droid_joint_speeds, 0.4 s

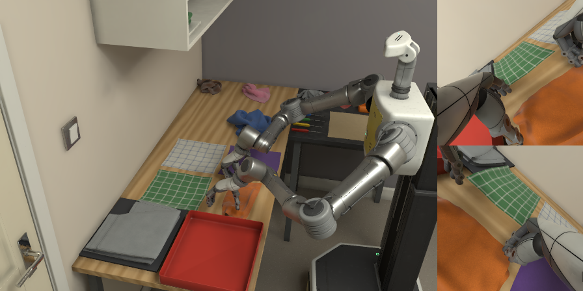R joints 60 24 -66 91 41 -84 74, 668 -2 18, -24 1 -97, 97 0 -24, 0, tips 19 54 131, 26 59 136, 6 44 130, -11 52 132. L joints 49 53 -63 109 34 -65 64, 680 206 50, 1 0 -100, -99 14 -1, 92, tips 10 3 134, 25 -104 136, 6 -106 136, -12 -107 132. Torso joints 682. Base. Camera 493 1594 1195, 13 -84 -53, -99 -15 0

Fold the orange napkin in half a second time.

[0.00, 0.00, 0.00, 0.00, 0.00, 0.00, 0.00, 1.00, 0.000, 0.000, 0.000, 0.000, 0.000, 0.000, 0.000, 0.000, 0.000, 0.000, 0.000, 0.000, -0.06, 0.05, 0.00, 0.10, -0.04, 0.01, 0.01, 0.40, 0.005, -0.032, 0.000, 0.000, 0.034, 0.002, 0.000, 0.035, 0.001, 0.000, 0.035, 0.000, 0.000, 0.000, 0.000, 0.000]
